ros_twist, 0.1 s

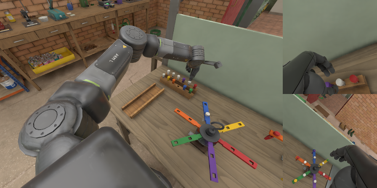R 416 -287 509, 0 0 -100, 100 0 0, 96, tips 15 -12 123, 21 106 124, 4 106 125, -13 107 122, -28 104 102. L 666 227 112, -1 -1 -100, -97 -26 1, 27, tips 15 -26 124, 24 -68 125, 7 -68 126, -10 -41 66, -21 -39 59. Base. Head 45 48. Camera 60 55 589, 45 47 -75, 71 -71 -2

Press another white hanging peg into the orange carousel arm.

right_twist: {linear: {x: 0.000, y: 0.000, z: 0.000}, angular: {x: 0.00, y: 0.00, z: 0.00}}
right_gripper: {position: 0.096}
right_thumb: {thumb_x: 0.000, thumb_y: 0.000, thumb_z: 0.000}
right_index: {index_x: 0.000, index_y: 0.000, index_z: 0.000}
right_middle: {middle_x: 0.000, middle_y: 0.000, middle_z: 0.000}
right_ring: {ring_x: 0.000, ring_y: 0.000, ring_z: 0.000}
right_little: {little_x: 0.000, little_y: 0.000, little_z: 0.000}
left_twist: {linear: {x: 0.000, y: 0.000, z: 0.000}, angular: {x: 0.00, y: 0.00, z: 0.00}}
left_gripper: {position: 0.027}
left_thumb: {thumb_x: 0.000, thumb_y: 0.000, thumb_z: 0.000}
left_index: {index_x: 0.000, index_y: 0.000, index_z: 0.000}
left_middle: {middle_x: 0.000, middle_y: 0.000, middle_z: 0.000}
left_ring: {ring_x: 0.000, ring_y: 0.000, ring_z: 0.000}
left_little: {little_x: 0.000, little_y: 0.000, little_z: 0.000}
cmd_vel: {linear: {x: 0.000, y: 0.000}, angular: {z: 0.00}}
head: {pan: 0.00, tilt: 0.00}
